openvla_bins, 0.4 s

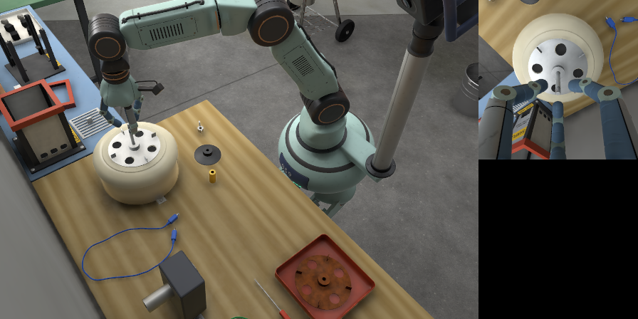R -284 -94 1017, -4 64 77, -49 66 -57, 35, tips 0 -26 146, 22 13 146, -22 12 146. Base. Camera 955, 4 -64 -77

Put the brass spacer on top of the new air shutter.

177 114 105 124 114 136 64 128 128 128 128 128 128 128 128 128 128 128 128
